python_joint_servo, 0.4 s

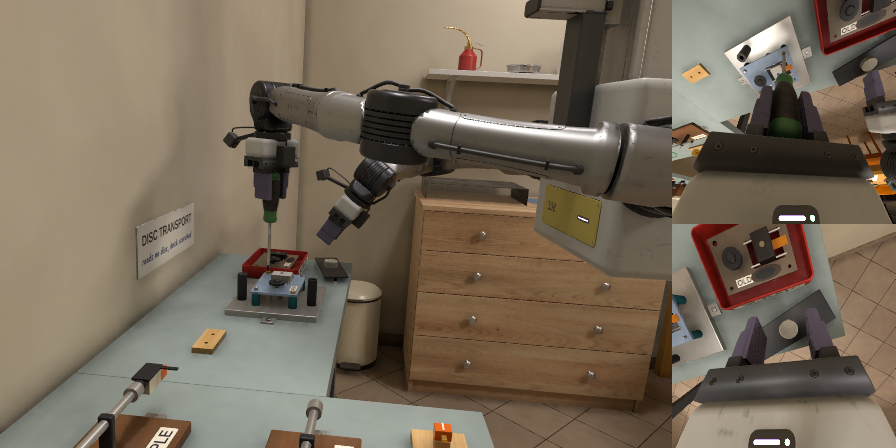R joints 76 65 -88 128 -135 78 81, 492 -309 93, 55 -13 -82, -23 -97 0, 50. L joints 95 -15 -86 39 91 -95 -163, 606 -140 206, 1 0 -100, -61 -79 0, 29. Torso joints 253. Base. Camera 461 836 350, 1 -98 -20, -100 -3 5
right.servo_j([1.330, 1.135, -1.534, 2.227, -2.361, 1.370, 1.416])
right.gripper.move(0.050)
left.servo_j([1.664, -0.266, -1.498, 0.682, 1.584, -1.666, -2.850])
left.gripper.move(0.029)
torso.move(0.253)
base.move(0.000, 0.000, 0.000)

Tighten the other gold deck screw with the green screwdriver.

right.servo_j([1.329, 1.135, -1.535, 2.226, -2.364, 1.368, 1.416])
left.servo_j([1.679, -0.271, -1.523, 0.670, 1.614, -1.662, -2.477])
left.gripper.move(0.000)
torso.move(0.254)
